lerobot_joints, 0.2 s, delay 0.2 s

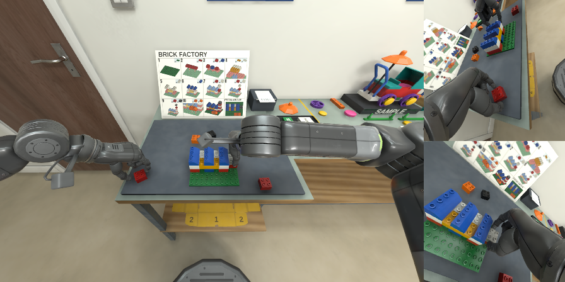R joints 101 34 -83 125 56 -95 87, 472 -71 60, 0 0 -100, 100 0 0, 18, tips 13 24 124, 19 70 126, 7 45 62, -10 43 56, -22 42 51. L joints 98 77 -84 124 98 -56 -13, 425 236 39, 0 0 -100, -54 84 0, 24, tips 15 -20 124, 15 -74 126, 6 -43 74, -10 -40 66, -22 -39 60. Torso joints 157. Base. Head 0 34. Camera 184 1 435, 70 0 -72, 0 -100 0
{"right_j1.pos": 101.2, "right_j2.pos": 33.9, "right_j3.pos": -83.1, "right_j4.pos": 124.7, "right_j5.pos": 56.2, "right_j6.pos": -95.0, "right_j7.pos": 87.2, "right_grip.pos": 19, "right_thumb_x.pos": 13.4, "right_thumb_y.pos": 24.2, "right_thumb_z.pos": 124.3, "right_index_x.pos": 19.1, "right_index_y.pos": 70.1, "right_index_z.pos": 125.7, "right_middle_x.pos": 6.7, "right_middle_y.pos": 44.9, "right_middle_z.pos": 62.5, "right_ring_x.pos": -9.9, "right_ring_y.pos": 43.1, "right_ring_z.pos": 55.7, "right_little_x.pos": -21.6, "right_little_y.pos": 41.8, "right_little_z.pos": 50.5, "left_j1.pos": 97.9, "left_j2.pos": 77.4, "left_j3.pos": -83.5, "left_j4.pos": 124.3, "left_j5.pos": 98.4, "left_j6.pos": -56.5, "left_j7.pos": -12.6, "left_grip.pos": 25, "left_thumb_x.pos": 15.1, "left_thumb_y.pos": -19.6, "left_thumb_z.pos": 124.2, "left_index_x.pos": 15.4, "left_index_y.pos": -73.8, "left_index_z.pos": 125.5, "left_middle_x.pos": 6.0, "left_middle_y.pos": -43.1, "left_middle_z.pos": 73.7, "left_ring_x.pos": -9.6, "left_ring_y.pos": -40.5, "left_ring_z.pos": 66.1, "left_little_x.pos": -21.7, "left_little_y.pos": -39.0, "left_little_z.pos": 59.5, "t1.pos": 157.0, "forward.pos": 0.0, "left.pos": 0.0, "turn_left.pos": 0.0, "pan.pos": -0.1, "tilt.pos": 34.1}

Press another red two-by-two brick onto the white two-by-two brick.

{"right_j1.pos": 102.6, "right_j2.pos": 42.4, "right_j3.pos": -79.4, "right_j4.pos": 122.4, "right_j5.pos": 60.9, "right_j6.pos": -89.1, "right_j7.pos": 73.3, "right_grip.pos": 25, "right_thumb_x.pos": 13.6, "right_thumb_y.pos": 19.8, "right_thumb_z.pos": 123.9, "right_index_x.pos": 17.1, "right_index_y.pos": 72.5, "right_index_z.pos": 125.4, "right_middle_x.pos": 6.7, "right_middle_y.pos": 43.4, "right_middle_z.pos": 68.0, "right_ring_x.pos": -9.9, "right_ring_y.pos": 41.6, "right_ring_z.pos": 59.7, "right_little_x.pos": -21.6, "right_little_y.pos": 40.4, "right_little_z.pos": 53.5, "left_j1.pos": 97.0, "left_j2.pos": 77.4, "left_j3.pos": -83.9, "left_j4.pos": 124.4, "left_j5.pos": 97.6, "left_j6.pos": -55.6, "left_j7.pos": -12.8, "left_grip.pos": 14, "left_thumb_x.pos": 15.2, "left_thumb_y.pos": -28.0, "left_thumb_z.pos": 124.2, "left_index_x.pos": 15.4, "left_index_y.pos": -66.2, "left_index_z.pos": 125.6, "left_middle_x.pos": 5.8, "left_middle_y.pos": -43.5, "left_middle_z.pos": 73.6, "left_ring_x.pos": -9.7, "left_ring_y.pos": -40.7, "left_ring_z.pos": 65.3, "left_little_x.pos": -21.4, "left_little_y.pos": -38.8, "left_little_z.pos": 58.8, "t1.pos": 157.1, "forward.pos": -0.1, "left.pos": 0.0, "turn_left.pos": 0.0, "pan.pos": -0.2, "tilt.pos": 34.1}
